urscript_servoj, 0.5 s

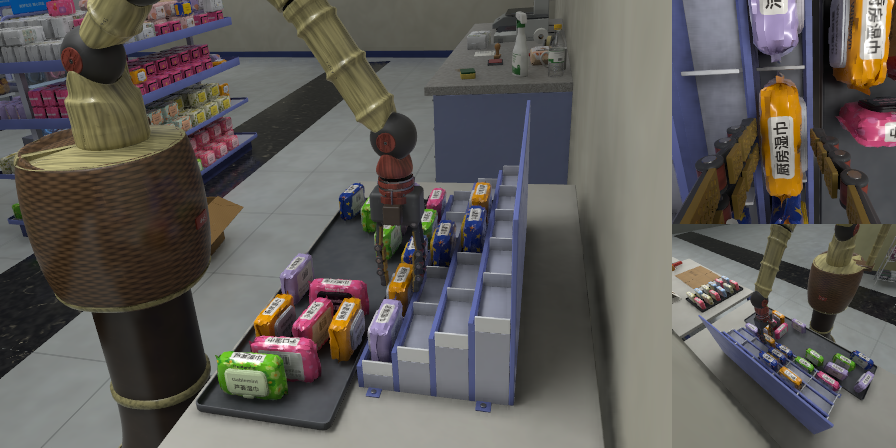R joints 14 48 25 74 0 33 83, 668 -165 105, 0 0 -100, -99 13 0, 52. Torso joints 406. Base. Camera 780 -1194 678, -20 89 -40, 98 17 -10
servoj([0.2528, 0.8456, 0.4307, 1.2888, -0.0036, 0.5745, 1.4554])
rq_move(155)
set_torso([0.406])
set_base([0.000, 0.000, 0.0000])

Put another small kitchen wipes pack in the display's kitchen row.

servoj([0.2644, 0.7007, 0.4282, 1.3858, -0.0032, 0.6242, 1.4434])
set_base([0.000, 0.000, 0.0001])
